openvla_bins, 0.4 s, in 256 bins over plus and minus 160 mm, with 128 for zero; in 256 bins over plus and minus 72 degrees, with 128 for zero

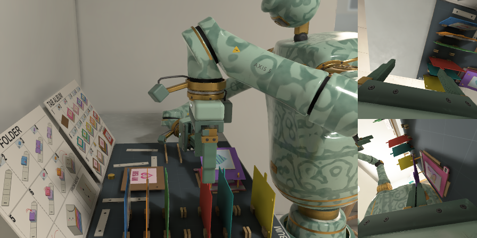R 78 97 1153, 50 45 -74, -2 86 51, 1. L 45 78 642, 0 96 27, -6 -27 96, 110. Base. Camera 1266, 0 -96 -26

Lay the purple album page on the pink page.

128 142 131 132 128 128 0 128 128 128 128 128 128 255 128 128 128
